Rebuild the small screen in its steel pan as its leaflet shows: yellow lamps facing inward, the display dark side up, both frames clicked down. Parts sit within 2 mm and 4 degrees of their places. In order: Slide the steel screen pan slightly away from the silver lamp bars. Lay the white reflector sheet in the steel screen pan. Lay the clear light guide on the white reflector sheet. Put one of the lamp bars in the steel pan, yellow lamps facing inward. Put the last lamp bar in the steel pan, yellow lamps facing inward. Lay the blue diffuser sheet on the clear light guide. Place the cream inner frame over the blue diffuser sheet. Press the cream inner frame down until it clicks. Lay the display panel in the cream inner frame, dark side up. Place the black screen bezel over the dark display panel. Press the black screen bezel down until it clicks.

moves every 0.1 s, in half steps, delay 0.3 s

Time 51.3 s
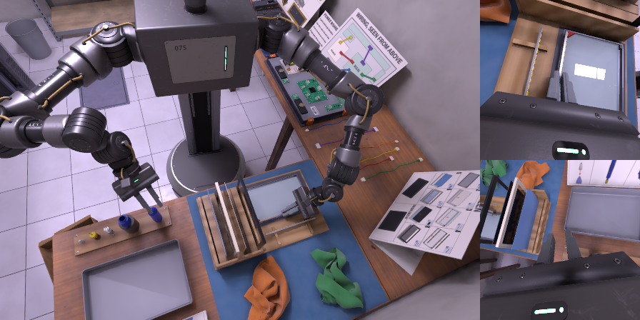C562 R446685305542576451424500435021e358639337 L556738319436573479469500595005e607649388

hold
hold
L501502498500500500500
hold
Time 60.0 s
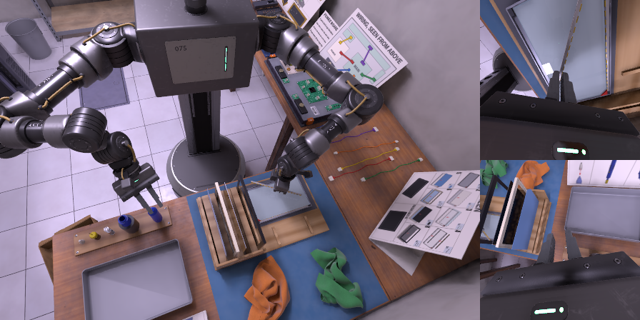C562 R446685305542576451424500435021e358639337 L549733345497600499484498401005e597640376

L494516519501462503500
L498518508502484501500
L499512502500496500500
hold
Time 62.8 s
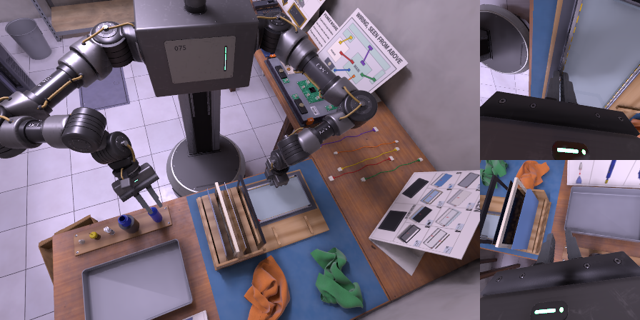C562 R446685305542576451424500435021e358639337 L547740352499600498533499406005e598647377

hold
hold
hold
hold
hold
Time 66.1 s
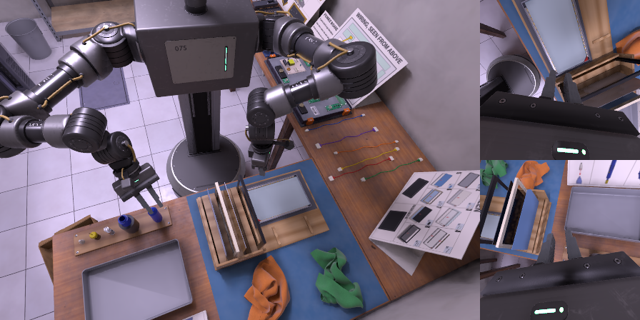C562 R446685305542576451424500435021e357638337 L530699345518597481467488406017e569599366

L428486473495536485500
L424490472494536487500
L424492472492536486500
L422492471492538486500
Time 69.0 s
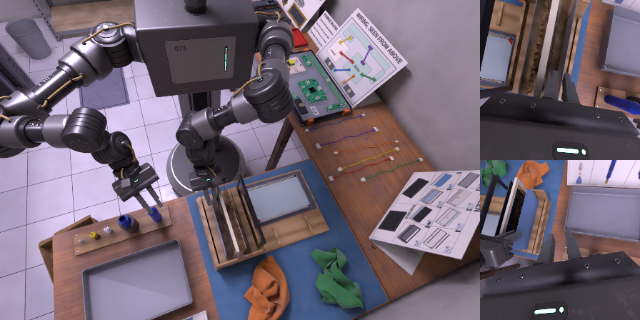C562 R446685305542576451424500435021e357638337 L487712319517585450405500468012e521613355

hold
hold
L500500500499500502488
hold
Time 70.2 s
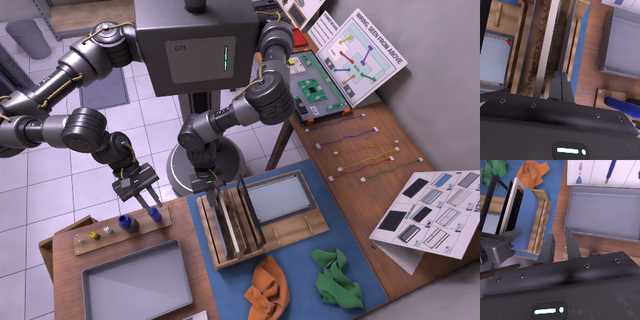C562 R446685305542576451424500435021e357638337 L487711318517585449405500468000e522615355

L500388507e504404537
L500388507e501396547
L511398509500502500500e518410545
L524414514501508503500e548432537
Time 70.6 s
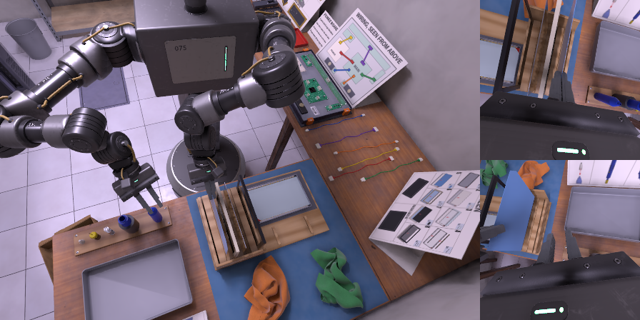C562 R446685305542576451424500435021e357638337 L487693319516585449405499468000e525602358

L549438519500514504500
L572460523500518507500
L590480528501522510500
L599492532501526510500
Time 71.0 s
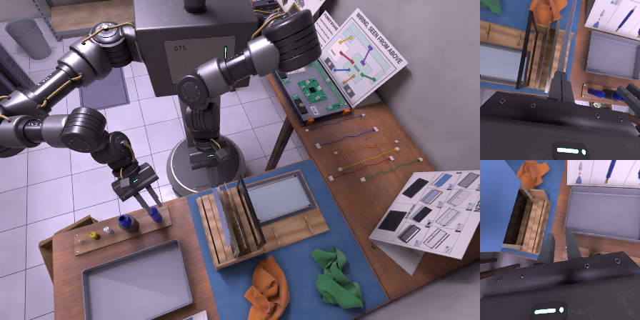C562 R446685305542576451424500435021e357638337 L490673321514585449404498471000e529584367

L603498534501528510500
L605498535500528512500
L605498535500528512500
L604498536500528512500
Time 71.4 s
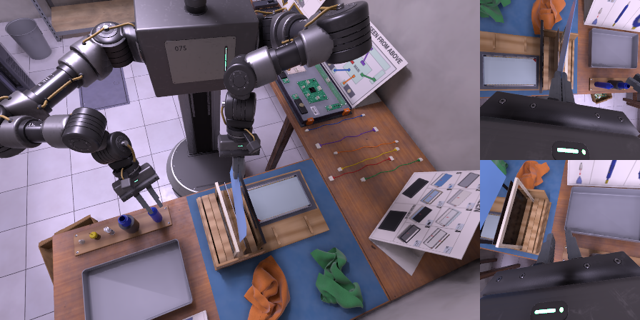C562 R446685305542576451424500435021e357638337 L508669326500585448401492487000e556580372

L605500537501528510500
L605498537501528510500
L605498535500528512500
L605498535502528513500
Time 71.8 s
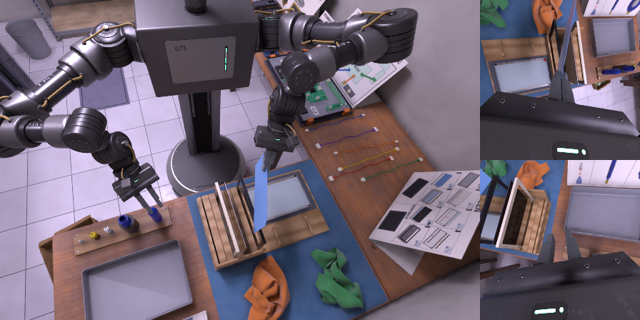C562 R446685305542576451424500435021e357638337 L529669333483585450401484507000e591589386

L600504534502528513500
L592512529503530511500e551554596
L575526522503530511500e531544566
L560540511505532512500e520538537
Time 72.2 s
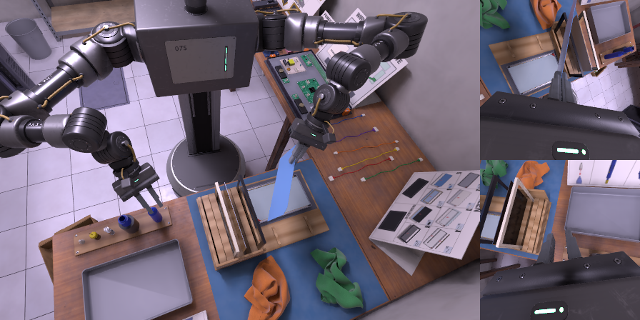C562 R446685305542576451424500435021e357638337 L551668340467583455406476526000e617604410

L544560504507532511500e508534502
L528576495507534511500e501530475
L516590488509534512500e492528449
L506598485511536513500
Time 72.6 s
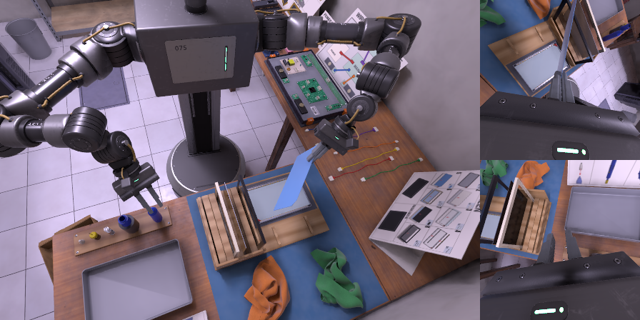C562 R446685305542576451424500435021e357638337 L565675344451581466416468544000e625614425

L504600484511536513500
L503596483509534512500
L503588486508530509500
L501574489507526508500
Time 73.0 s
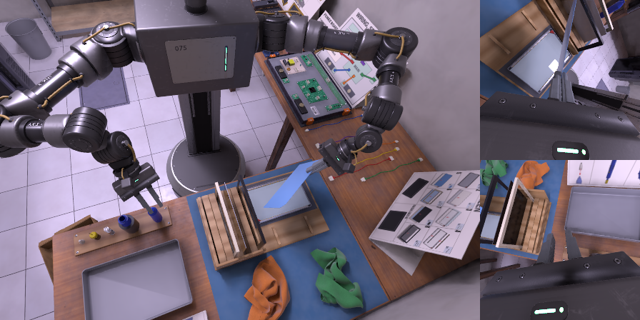C562 R446685305542576451424500435021e357638337 L568693342438577486433457560000e623620416

L502554492506520506500
L501534494502512504500
L502518497502506501500
L500508500
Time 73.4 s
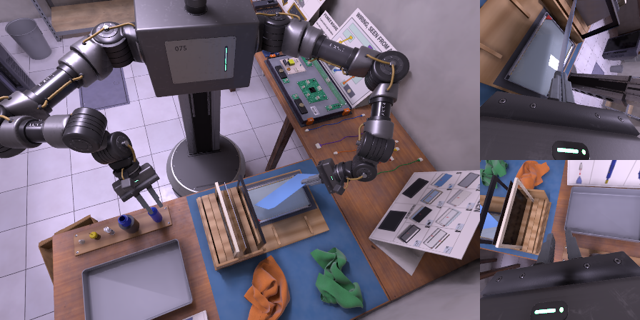C562 R446685305542576451424500435021e357638337 L569710339431573504450449570000e616627399

hold
hold
hold
hold
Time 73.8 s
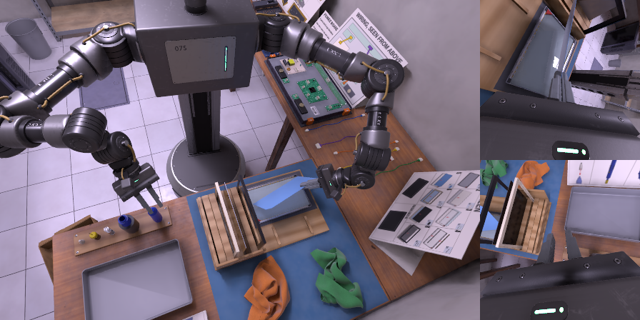C562 R446685305542576451424500435021e357638337 L569713339431572508453447571000e612630393

L500502500
L500506500
L500514500500502500500
L500518500500504500500
L496518500502508501500
L493516500502510501500
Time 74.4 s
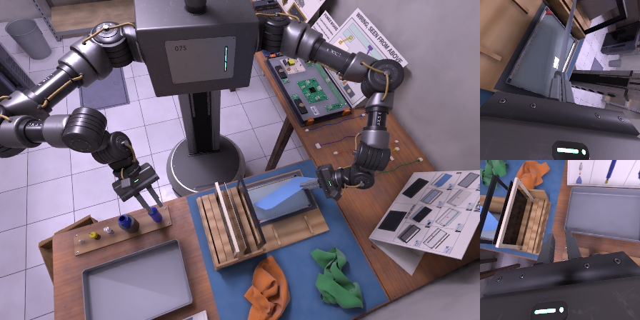C562 R446685305542576451424500435021e357638337 L569714339431572508453448571000e612630393

L491512504502514501500
L490506506502518501500
L488504509504522500500
L486504508504522500500
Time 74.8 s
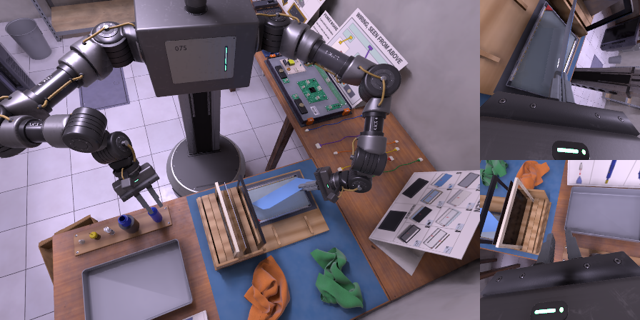C562 R446685305542576451424500435021e357638337 L569717338431572512457447573000e610631389

L489504507502518501500
L491502508500514500500
L492502509
L495502509500504500500
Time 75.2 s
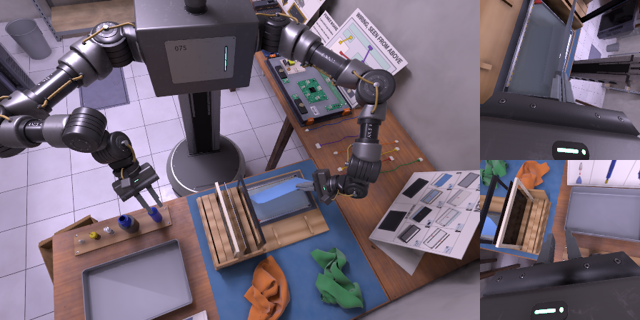C562 R446685305542576451424500435021e357638337 L566718340433571523468445577000e604630382

hold
L500502504
hold
hold
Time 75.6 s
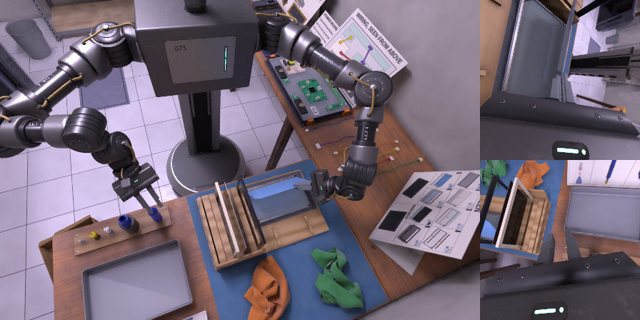C562 R446685305542576451424500435021e357638337 L565718341434571527473445579000e602629380

L501502503500500500500
R508500502500502500500 L502508497500500500528
R519502506500504500500e522484485 L507518488500498500500
R541506512500508500500e552462470 L510528478
R566508517500514500500e596436453 L511532472496498500500
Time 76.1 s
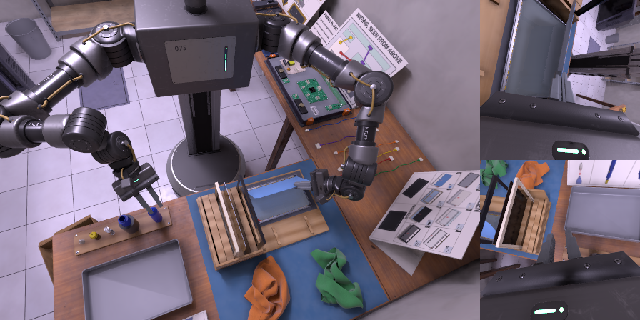C562 R446685305542576451424500435021e357638337 L565718341435570527473444579000e602629380

R587510525500518500500e635418449 L511536469494500499500
R596508530500522500500e665402456 L512536470490500497500
R599510532500522500500e685396475 L511538472489500496500
R599512532500524500500e702396498 L509536475489500496500
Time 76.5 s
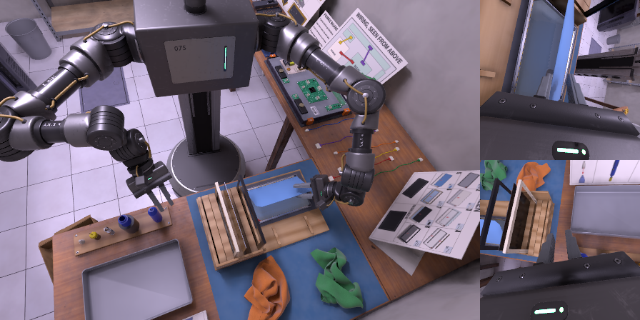C562 R456687308538576448419500441021e368632331 L567723337434571526472445579028e599634377

R598512531502522501500e698404524 L507534479489500496500
R592510529502522501500e685418544 L507532483490500497500
R581508528500520500500e659440552 L505524482492500498500
R567508524500516500500e624464548 L505514482495500497500
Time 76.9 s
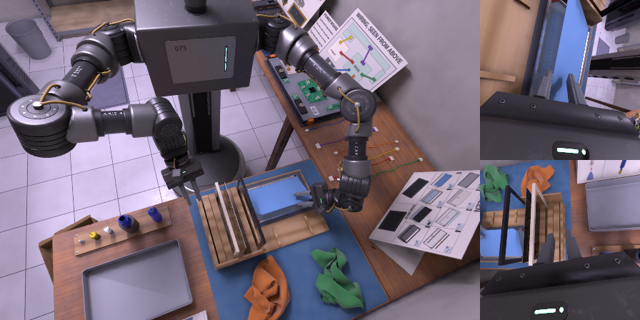C562 R474689313531576443412500452021e404612325 L568730332436573522472451582028e595639374

R548506516500512500500e584480539 L505500482
R531504511e555484529 L504486481
R516502504500504500500e530486520 L505470487497498501500
R505500503e512494507 L507450492495498501500
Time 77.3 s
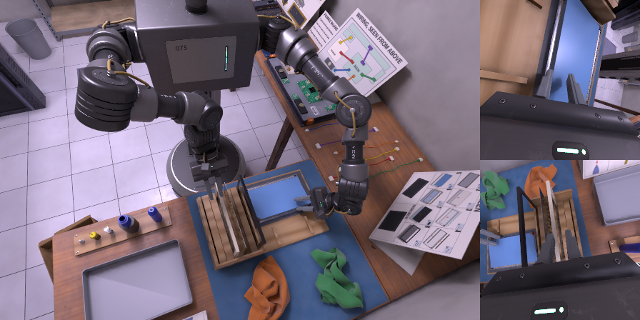C562 R492691318522576439406500466021e436599334 L570735328437576518471456585028e593643373

R502500504 L512444507491498504500
L520448521482496508500
L529458535474494513500
L533464542469492514500
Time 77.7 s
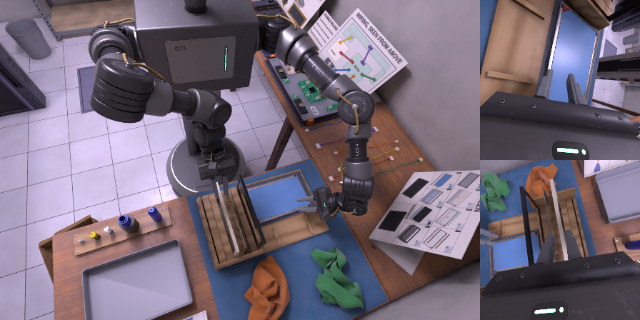C562 R495692319520576439405500468021e444597338 L571728325437576515470458586028e594640373

L537464544465492517500e586502619
L536464546463492516500e576510624
L534464545466492515500
L532464544466492515500
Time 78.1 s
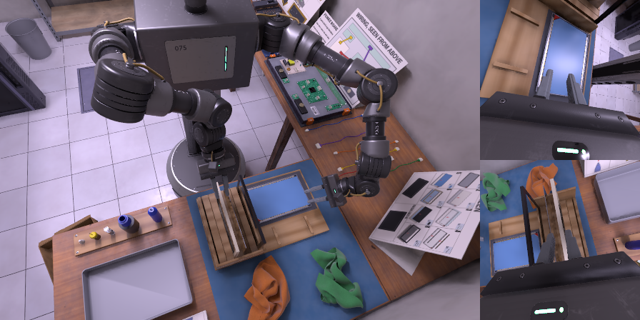C562 R495692319520576439405500468021e444597338 L577720332430572499469472591028e609634389

L529468537469492514500
L525474533474494513500
L518480524483496509500
L512486516488498505500
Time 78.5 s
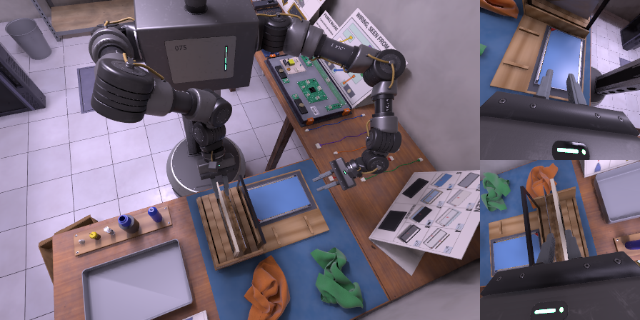C562 R495692319520576439405500468021e444597338 L584713341424561478466491594028e623636412

L505492507494498503500
L502498504
hold
hold
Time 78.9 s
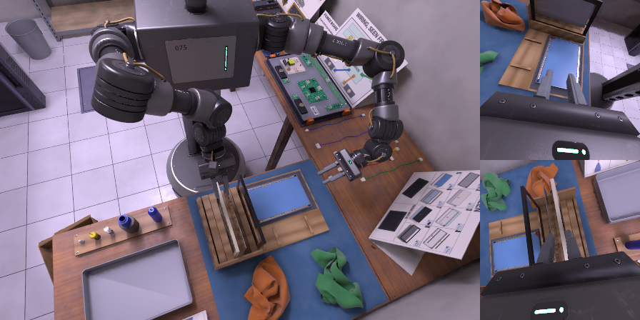C562 R495692319520576439405500468021e444597338 L588709345421554469464500593028e627637425

hold
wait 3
L498500499
hold
hold
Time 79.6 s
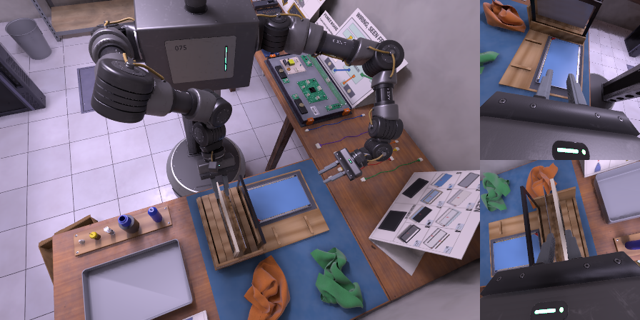C562 R495692319520576439405500468021e444597338 L588709346421553469463500593028e627637426

hold
R501506494
R502512488
R506524478
R509532473
R510536471
R510536471
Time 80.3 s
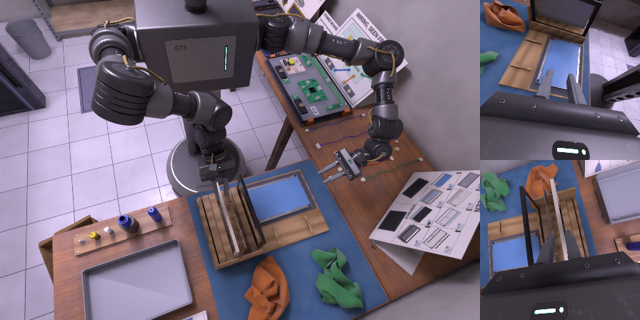C562 R495693317520576439405500468021e444598337 L588709346421553469463500593028e627637426

R509534473
R508530474
R507526479
R506522481
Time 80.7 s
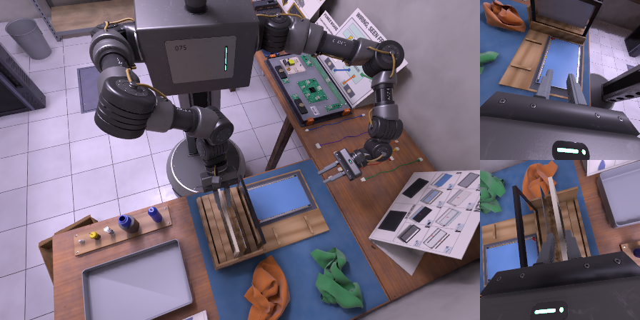C562 R497701311520576439405500468021e443605334 L588709345421553469463500593028e627637426

R504516489
R502510492
hold
hold
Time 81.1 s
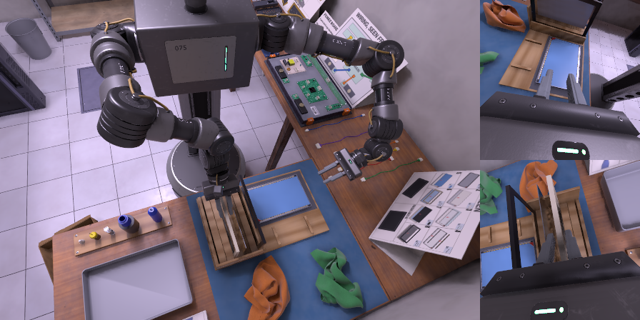C562 R499706307520576439405500468021e443611332 L588709345421553469463500593028e627637426

hold
R500500500500500500478
hold
hold
hold
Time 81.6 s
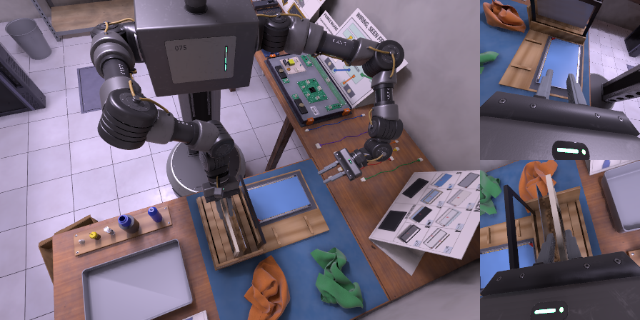C562 R499707306520576439405500468021e443612332 L588709345421553469463500593028e627637426

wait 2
R499492502
R499480502
R499458502
R498434503e488444514
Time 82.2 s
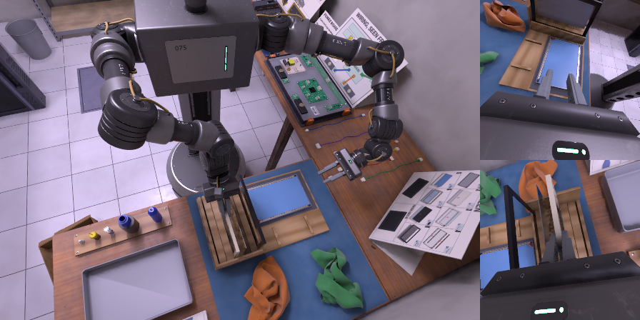C562 R499707306520576439405500468009e443612332 L588709345421553469463500593028e627637426

R499412502e482426520
R500396500 L499500502
R500390500
R501388498
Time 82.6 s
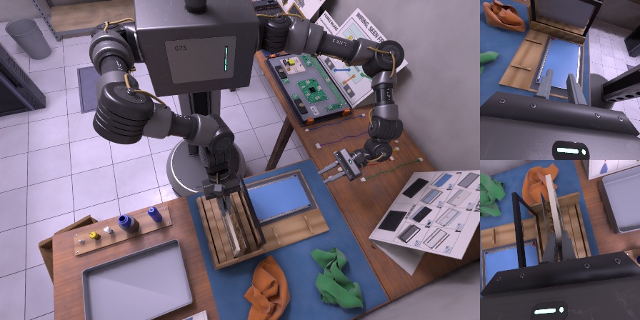C562 R499699307520576439405500468009e441606333 L588709345421553469463500593028e627638426

R506398501499496502500
R516412504496492502500
R529434510495486504500e500458528
R545456514493478505500
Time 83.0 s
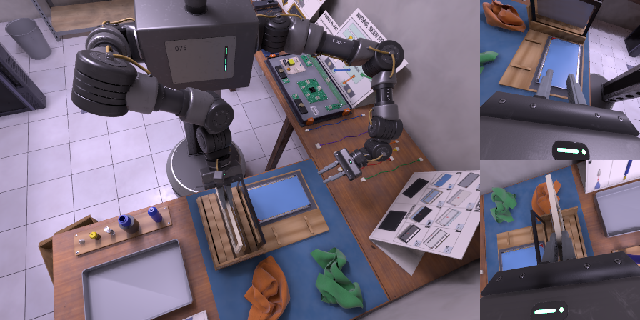C562 R499680307520576439405500468009e436590338 L588709346421553469463500593028e627638426

R557476521489472507500
R566490526488468509500
R569498528488464509500
R571500529488464509500
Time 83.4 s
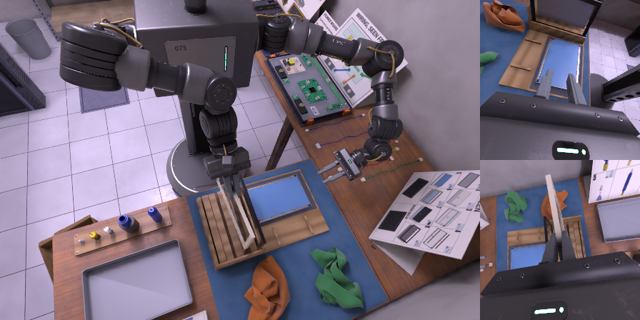C562 R505663308524575439409496459009e436582343 L588709346421553469463500593028e627638426

R571498529486464508500
R571500529486464508500e537504516
R571500529486464508500e534504517
R568498530488464509500e531506515
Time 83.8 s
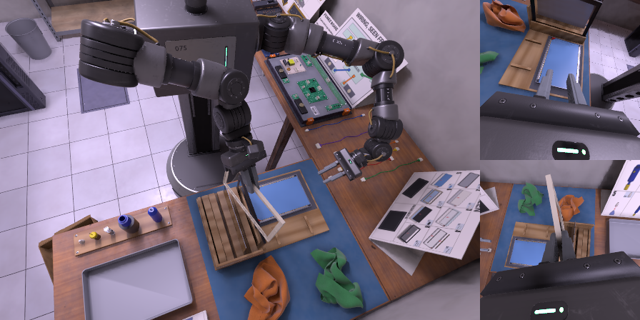C562 R518662313534572439421486440009e443582346 L588709346421553469463500593028e627638426

R570498531488464509500e531508513
R570500531488464509500e531508513
R568500530486464508500e531510513
R570500531486464508500e531512515
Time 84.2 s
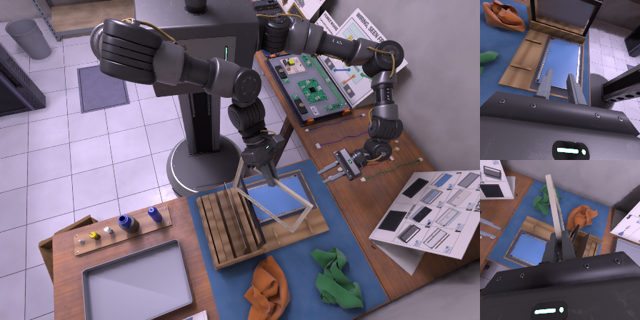C562 R533662319544569442440475424009e450583349 L588709346421553469463500593028e627638426

R568502530488464509500e532512516
R564504530488464509500
R557510530484466507500
R545522530483468506500e523532497
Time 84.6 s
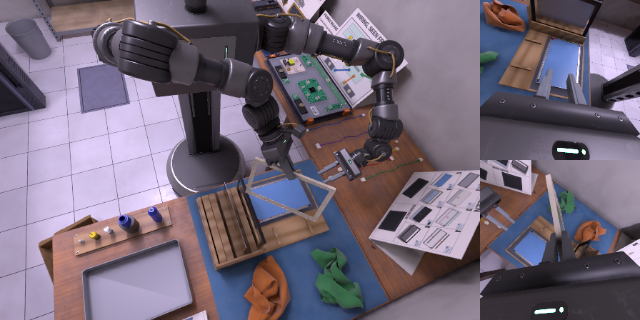C562 R547662325553568449463464414009e457586352 L588709346421553469463500593028e627638426

R531538527481472505500e514548480
R517552523480474502500e505562466
R501568522477476500500e499574458
R488580521475476499500e491594447
